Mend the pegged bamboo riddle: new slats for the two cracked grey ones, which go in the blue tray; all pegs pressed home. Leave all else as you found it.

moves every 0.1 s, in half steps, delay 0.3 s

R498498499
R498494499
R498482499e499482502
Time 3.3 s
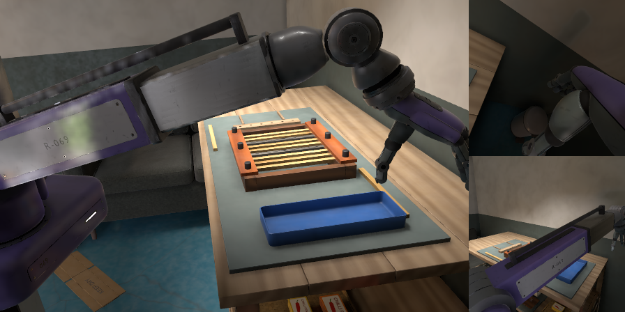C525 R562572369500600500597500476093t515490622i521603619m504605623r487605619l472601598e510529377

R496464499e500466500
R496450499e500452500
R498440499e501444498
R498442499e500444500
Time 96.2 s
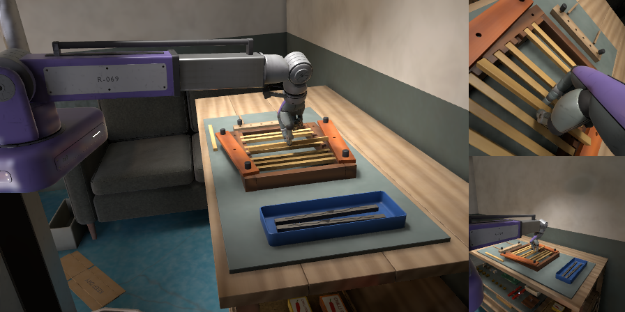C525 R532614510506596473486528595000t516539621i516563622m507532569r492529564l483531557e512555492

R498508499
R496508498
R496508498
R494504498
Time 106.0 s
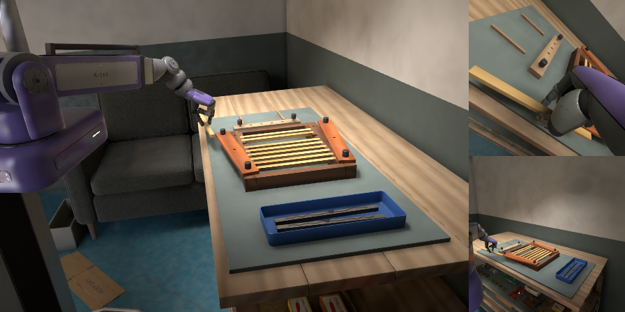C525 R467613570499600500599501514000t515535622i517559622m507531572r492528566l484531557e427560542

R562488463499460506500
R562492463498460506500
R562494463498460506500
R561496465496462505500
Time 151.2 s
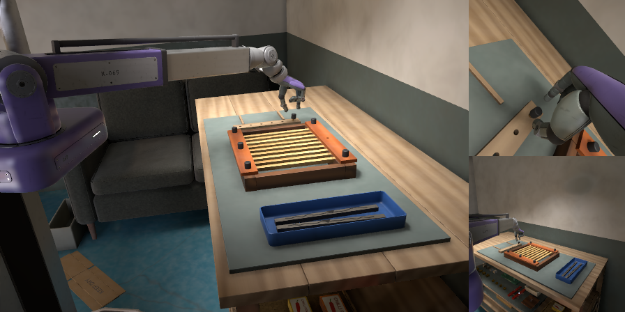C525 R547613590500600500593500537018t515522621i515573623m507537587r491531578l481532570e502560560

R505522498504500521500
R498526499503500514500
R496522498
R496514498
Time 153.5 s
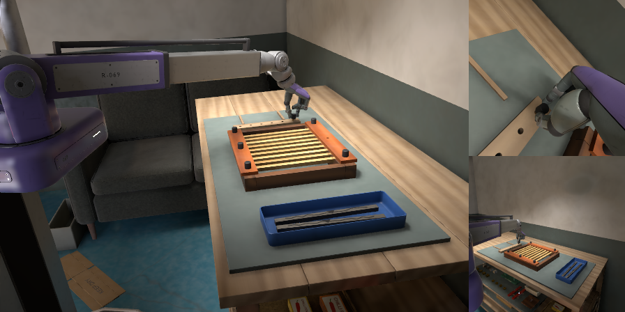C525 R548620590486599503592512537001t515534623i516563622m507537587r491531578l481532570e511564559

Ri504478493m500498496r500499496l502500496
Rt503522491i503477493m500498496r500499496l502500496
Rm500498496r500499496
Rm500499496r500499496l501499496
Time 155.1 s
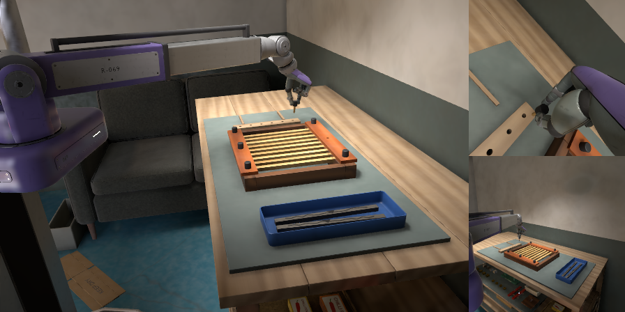C525 R549606588486599502592512537000t515534622i516560622m507532571r492528565l484531557e512551557

R523492390
R523496392498500495500
R523498390498500495500
R523498390498500495500
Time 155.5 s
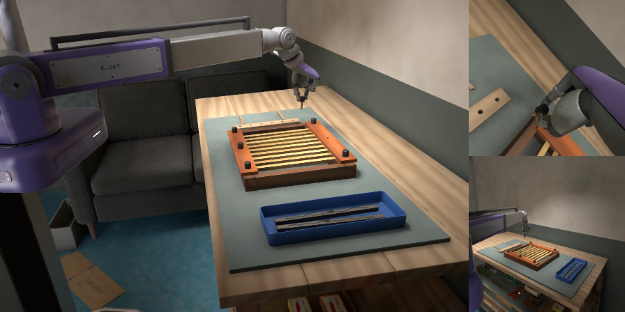C525 R554599569489599501592509537000t515534622i516560622m507533570r492529564l483531556e513545541

R524500393498500495500
R524504393498500495500
R521514396
R518522408497500497500
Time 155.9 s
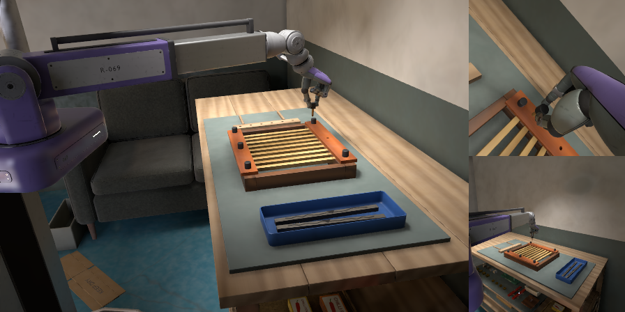C525 R559598548493600501593507537000t515534622i516560622m507533570r492529564l483531556e515546522

R512530438497500497500
R505532467
R500522489499500497500
Rt504524489i503481494
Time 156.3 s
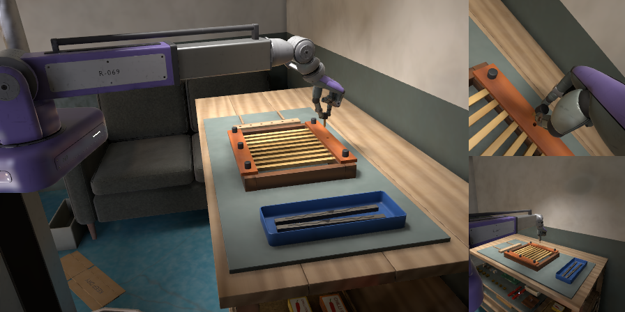C525 R564601527495600500593505537000t515534622i516560622m507533570r492529564l483531556e518549505

hold
hold
R497498501
R495500502
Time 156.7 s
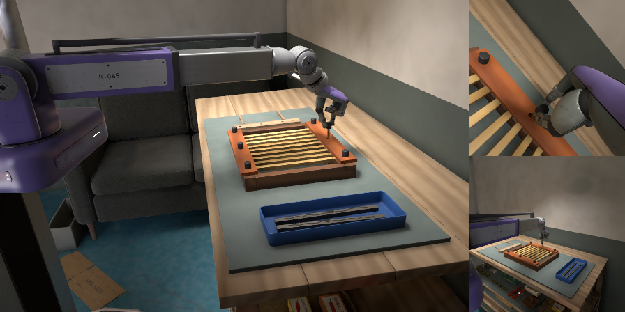C525 R565606523497600499593504538000t515534622i516560622m507533570r492529564l483531556e518553502

R495504502
R497504501
R498506499
R499504497
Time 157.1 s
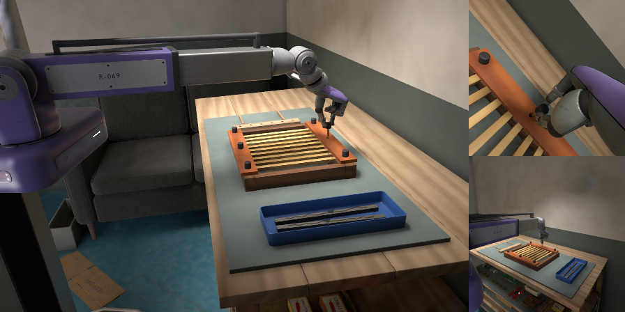C525 R564606524497600499593504537000t515534622i516560622m507533570r492529564l483531556e518553502

R499502497
hold
hold
hold
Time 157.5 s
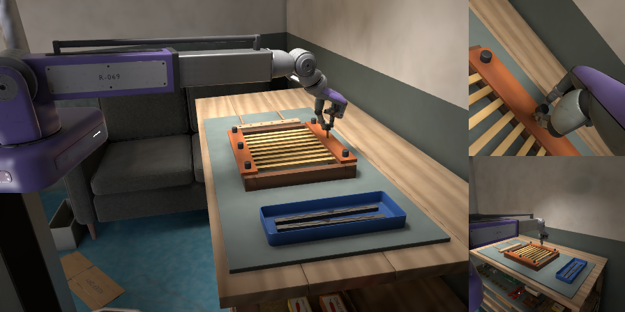C525 R564608524497600499593504537000t515534622i516560622m507533570r492529564l483531556e517555503

R496500498
R498504499502500501500
R499506497504500502500
R500506496506500502500
R500508496
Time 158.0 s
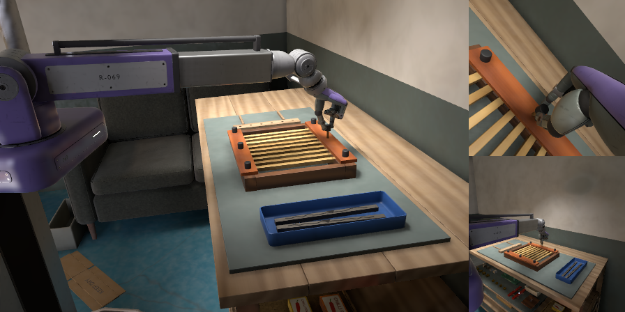C525 R564609524497600499593504537000t515534622i516560622m507533570r492529564l483531556e517555503

R500508496503500503500
R499508497503500503500
hold
hold
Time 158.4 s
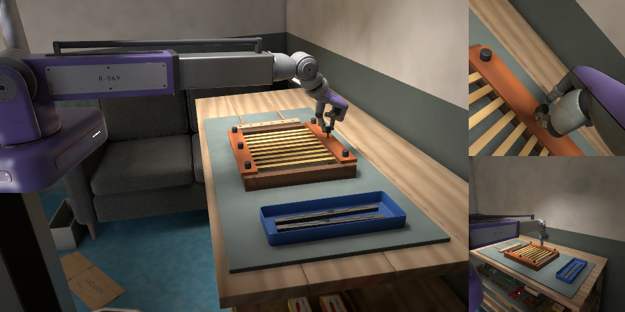C525 R565610524495600501593504538000t515534622i516560622m507533570r492529564l483531556e518556501

hold
hold
R499500497t506532484i505474490
R499504497t506534482i505472489
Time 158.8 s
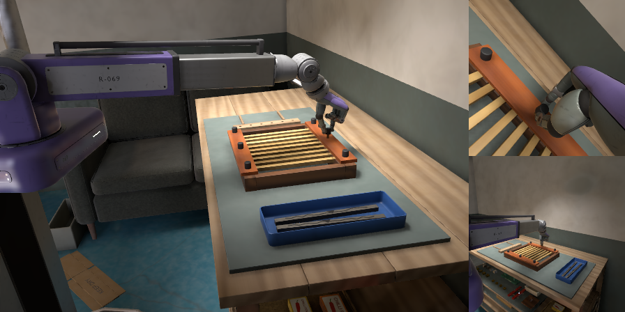C525 R565611524494600502593505538000t515534622i516560622m507533570r492529564l483531556e519557501

R499508497i505472488
R498510499
R498512499
R498514499t505531483i505469487
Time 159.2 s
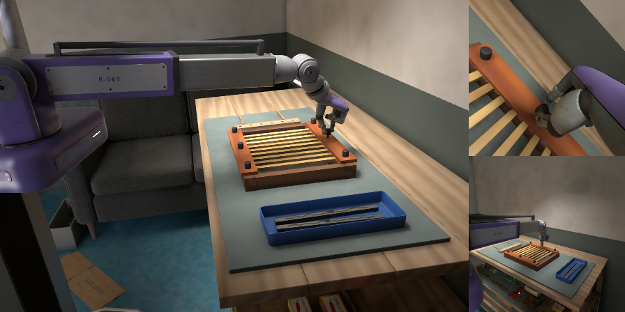C525 R565612523494600502593505538000t516534622i516560622m507533570r492529564l483531556e519558501

R498518499
R499520497
R501498498t503529485i506467486
R501498498
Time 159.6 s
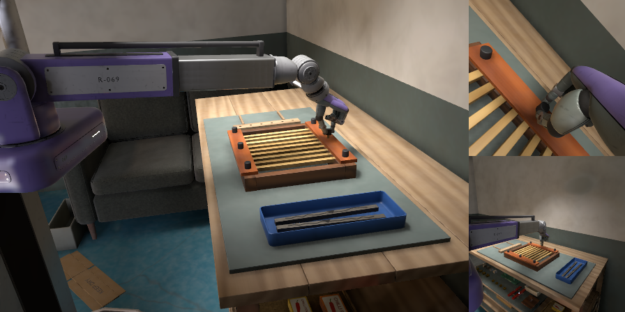C525 R565612524495600503593504538000t516537621i516562622m507533570r492529564l483531556e519558501

hold
hold
R499500497
hold
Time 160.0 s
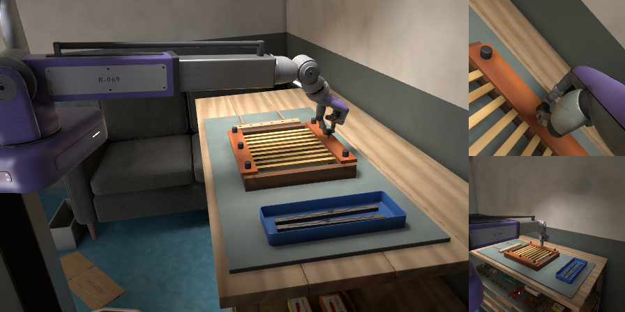C525 R565612524494600502593505538000t516537621i516562622m507533570r492529564l483531556e519558501

Rt502521490i504476492r500500499
R496498498t501506498i501493499
R496496498t500499500i500501500r499500500l499500500
Rr499500500l499500500
R499496497t500500499i500501500r500500499l501500500
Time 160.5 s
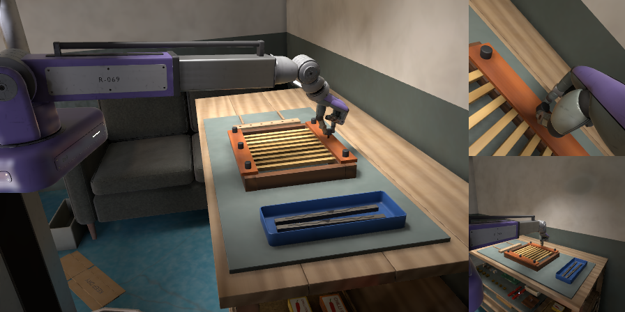C525 R565612524494600502593505538000t516537621i516562622m507533570r492529564l483531556e519558501

Rt500500499i500501500r501500500l501500500
R499492497t500498499i499503500
R498476499t500492500i499508500m500500503r500500503l500500505
R496460498499502497500t500487501i500510501m500501510r499501507
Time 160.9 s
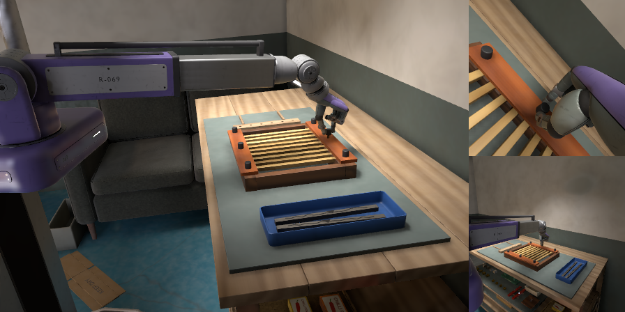C525 R565612523494600502593505538000t516534621i516564622m507533570r492529564l483531556e519558501

R494458498497502492500t500490501i500506500m500501507r499501505l499500507
R491468496496500489500t499495501m500502510r499500503l499501509
R493482497498500490500m500502505r499501507l499500505
R496492498500500496500m500502505r499502507
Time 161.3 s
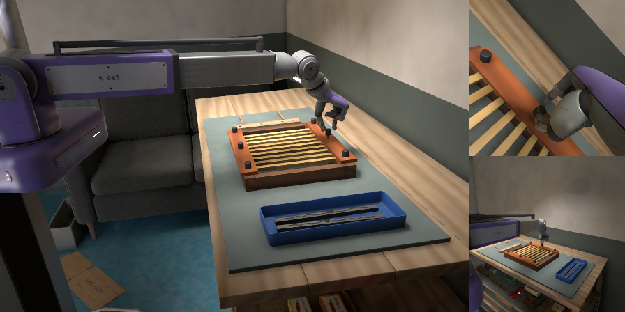C525 R565608523495600502593504537009t516527621i515570623m507533573r492529567l483531559e519555501

Rm500501503r500502504l500501502
R498498499m499501503r500501503l500501505
Ri500502500m499501504
R498508499t500504500i500498500r500500501
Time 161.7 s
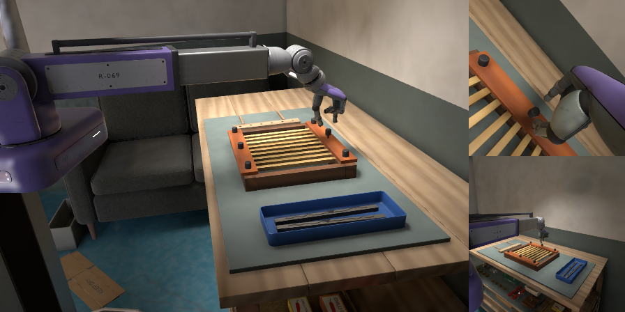C525 R564604523500600500593500537017t515522622i515573623m507535582r491530575l482531566e515552501

R497522501t500505500i500497500
R499532502t500505500
R498532499t500504500i500497500
R498524499t500504500i500497500
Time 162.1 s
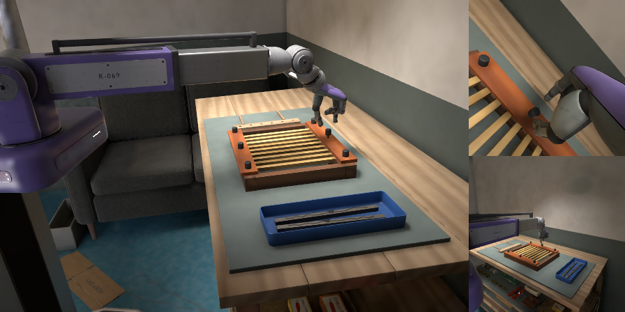C525 R564605523500600500593500537017t515523622i515573623m506536586r491531578l482532570e515553501

Rt500504500i500497500
R498500499t500504500i500496500
Rt500504500i500496500
Rt500504500i500496499
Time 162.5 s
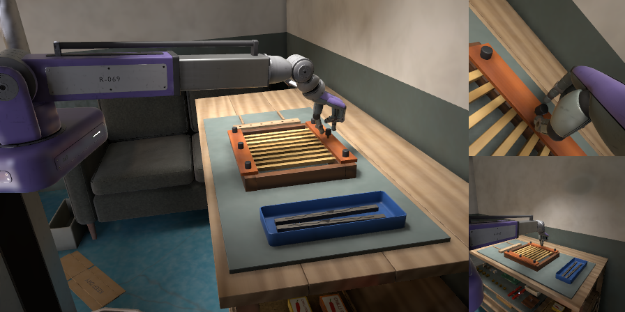C525 R564611523500600500593500537010t515528622i515569623m506536587r491531578l482532570e515558501

Rt500504500i501495499
Rt500504500i500497500
Rt500505498m500500499
Rt502517492i502485496m501498496r500499496l501500497
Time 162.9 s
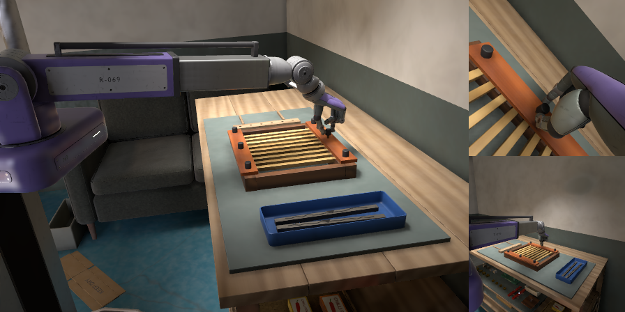C525 R564612523500600500593500537003t515533622i516565623m506536587r491531578l482532570e515559502

Rt504527486i505473490l502499496
Rt504528485i506470488m501498496r500499496
Rt504528486i506470488m500498496r500499496l502500496
Rm500498496r500499496l501499496
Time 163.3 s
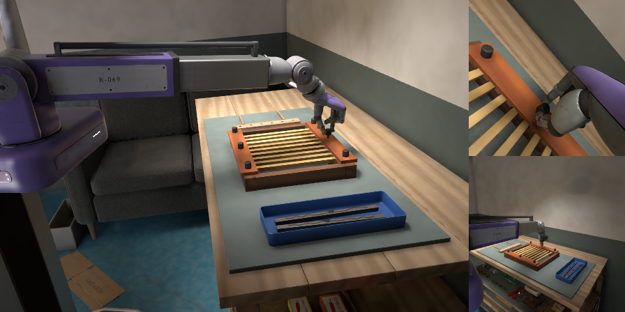C525 R564612523500600500593500537000t515536621i516564622m506536586r491531578l482532570e515559502

R499498497m500499496r500499496
R499502497t504528485m500499496r500499496l501499496
R498508499m500499496r500499496l501500496
R498512499m500499496r500499496
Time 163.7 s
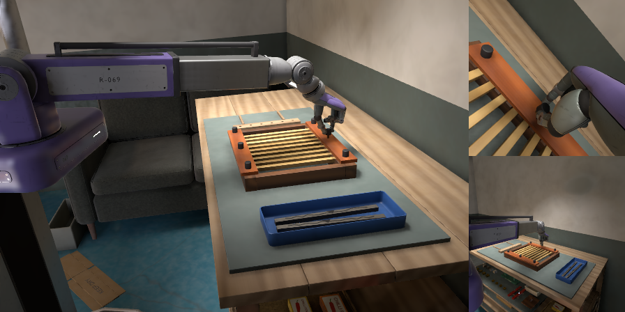C525 R564612523500600500593500537000t515536621i516562622m507533581r492530573l483531564e515559502

R498514499t504527486m500499496r500499496l500500498
R499518497m500499496r500500496l500500498
R499520497499500502500
R499522497m500500497r500500497
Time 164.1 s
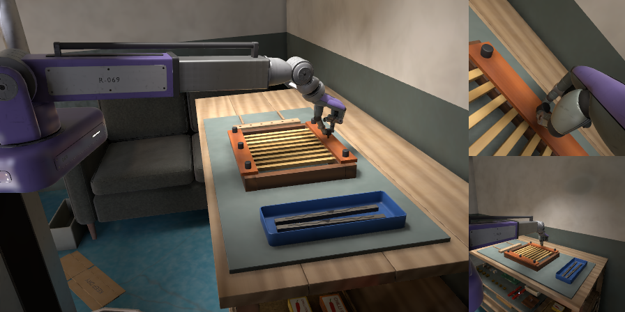C525 R564612524500600501593499537000t516537621i516563622m507532576r492529569l484531559e516559502

R498518499
R498518499m500501498r500500497
R499520497
R501500498500500500500
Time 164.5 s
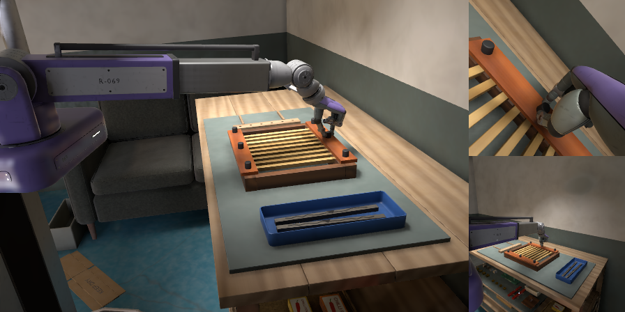C525 R564615523500600500593500537000t516537621i516562622m507532572r492528566l483531557e516561502

hold
hold
Rt504528485i505471489m500500499
hold
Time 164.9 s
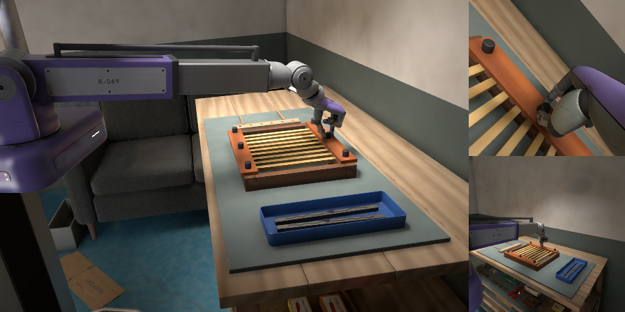C525 R564615523500600500593500537000t516537621i516562622m507533571r492528565l483531557e516561502

hold
R496500498t503526487i504473490
R496498498t501512496i501488497r500500499
Rt500499500i499500500r500500501l501500500
Ri499500500r499500500l500500499
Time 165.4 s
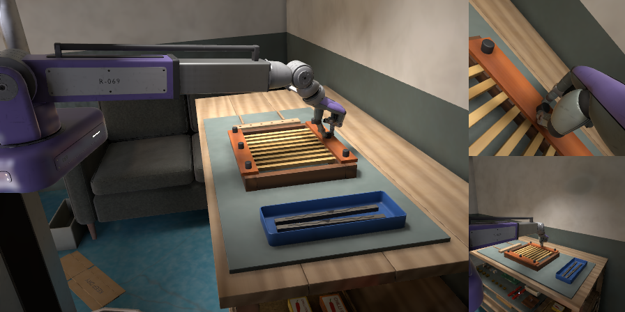C525 R564615523500600500593500537000t516537621i517562622m507533570r492528565l483531557e516561502

R498498499t500499500i500501500r500500499l499500500
R499494497r500500499l500500501
R499480497t500499500i500502500l500500501
R498466499t500494499i500506500m500500503r500500502l501500502
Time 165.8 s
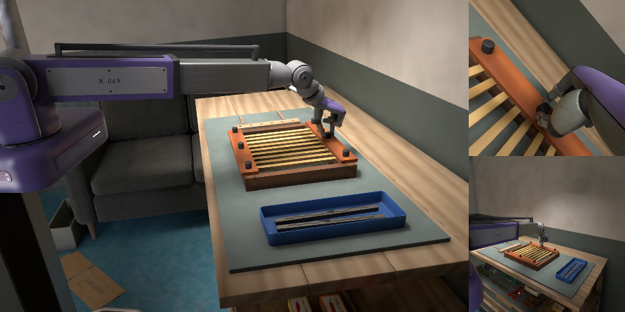C525 R564615524500600500593500537000t515535621i516564623m507533570r492528565l483530556e515561502

R498452499t500486500i499511500r500501505l501499505
R494444498t500485500i499513500m500502510l500501507
R474450489t500486501i499513500m500501506r499503507l500500506
R451456481t500488501i500512500m499503511r499502507l499502509
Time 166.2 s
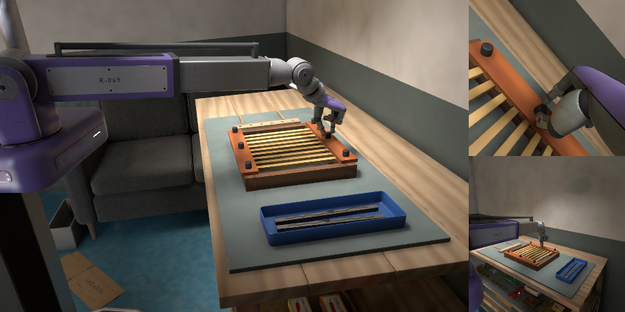C525 R564612523500600500593500537002t515533621i516566623m507533570r492528565l483530557e516559502

R430460474t500488500i500512499r499502507
R420456472t500488500i500512498m499502507
R417452471t500488500i500511498
R416452468t500489500i500510497m500501502l500501502
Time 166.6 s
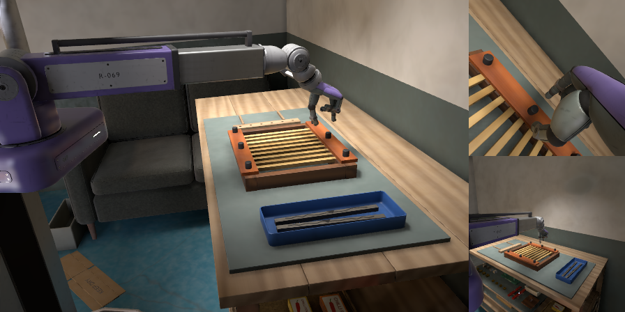C525 R560602522500600500593500537027t515516622i515582623m507534579r492531573l483531564e511550500

R421456470499500502500t500489500i500510497
R427460473t500488500i500508498
R443468480m500500501
R459476484
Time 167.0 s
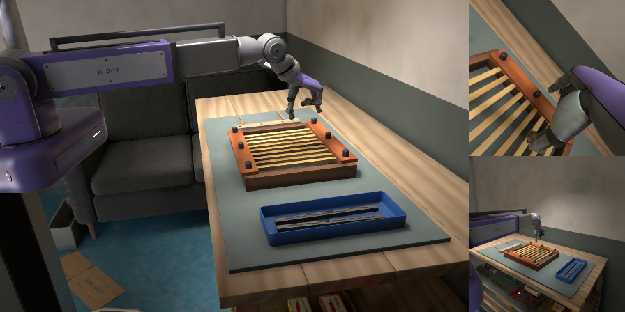C525 R544593516501600500593499537049t515502622i515596621m506536586r491532578l482532569e495543494

R480488491
hold
R499498497
hold
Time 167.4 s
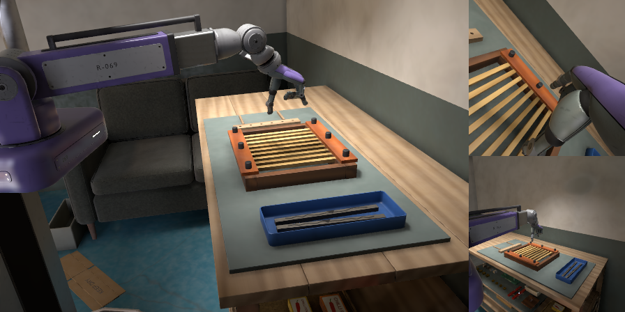C525 R532587512500600500593500537065t515490622i515604618m506536587r491532578l482532570e483538491

hold
hold
hold
hold
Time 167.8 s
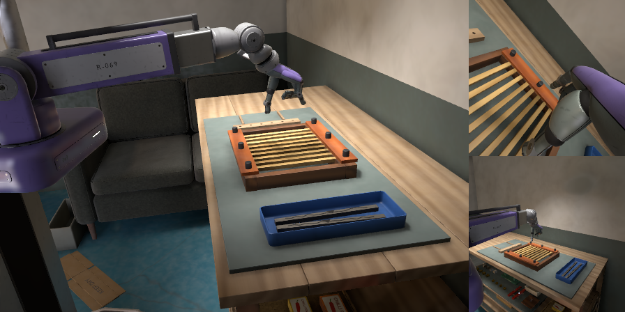C525 R531587512500600500593500537065t515490622i515604618m506536587r491532578l482532570e483537490

hold
hold
hold
hold
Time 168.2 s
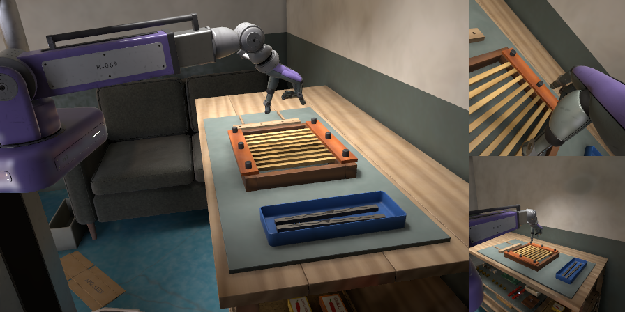C525 R531587512500600500593500537065t515490622i515604618m506536587r491532578l482532570e483537490

hold
hold
hold
hold
